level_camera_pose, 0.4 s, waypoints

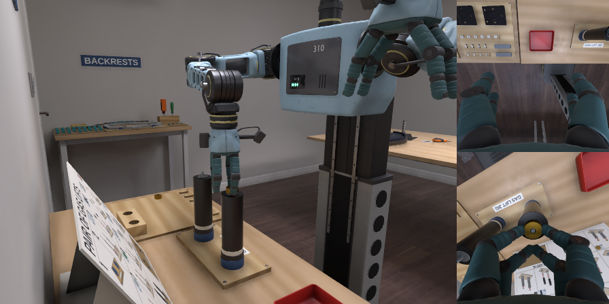R -10 220 647, 0 100 0, 13 0 -99, 20, tips 18 -18 129, 19 18 131, -19 4 130, -19 -5 130. L 242 3 447, 0 100 0, -51 0 86, 112, tips 19 66 131, 19 -66 131, -19 -66 131, -19 66 131. Base. Camera 416, 0 21 98, 100 0 0
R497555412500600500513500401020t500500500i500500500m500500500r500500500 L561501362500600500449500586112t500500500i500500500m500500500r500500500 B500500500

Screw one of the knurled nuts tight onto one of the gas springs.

R497555413500600500493500400005t500531481i500454464m500460461r500540461
